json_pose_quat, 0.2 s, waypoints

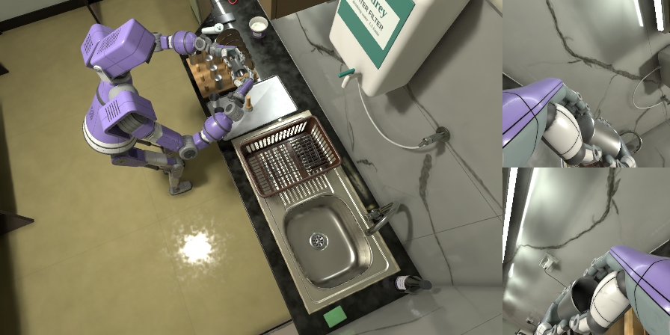R 585 -61 1091, 2 100 0, 100 -2 0, 47, tips 15 14 125, 24 76 125, 7 76 126, -11 43 56. L 586 -14 1091, -1 -100 0, -100 1 0, 40, tips 15 -17 124, 24 -72 126, 6 -73 126, -10 -42 56. Base. Camera 288 -969 2293, 12 33 -94, 92 -39 -2
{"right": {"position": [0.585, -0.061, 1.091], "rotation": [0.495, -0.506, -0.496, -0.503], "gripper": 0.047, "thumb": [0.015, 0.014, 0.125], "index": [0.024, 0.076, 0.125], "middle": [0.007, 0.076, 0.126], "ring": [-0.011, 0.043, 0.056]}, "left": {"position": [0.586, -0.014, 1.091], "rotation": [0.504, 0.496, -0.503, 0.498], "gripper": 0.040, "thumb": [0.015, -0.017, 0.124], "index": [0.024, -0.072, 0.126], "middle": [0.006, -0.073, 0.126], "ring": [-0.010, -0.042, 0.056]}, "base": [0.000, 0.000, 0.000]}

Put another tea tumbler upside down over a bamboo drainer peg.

{"right": {"rotation": [0.492, -0.506, -0.501, -0.502], "thumb": [0.015, 0.013, 0.125], "index": [0.024, 0.077, 0.125], "middle": [0.007, 0.077, 0.126]}, "left": {"position": [0.586, -0.013, 1.091], "rotation": [0.504, 0.496, -0.503, 0.497], "gripper": 0.026, "thumb": [0.016, -0.033, 0.122], "index": [0.023, -0.065, 0.124], "middle": [0.006, -0.064, 0.124]}, "base": [0.001, 0.000, 0.000]}
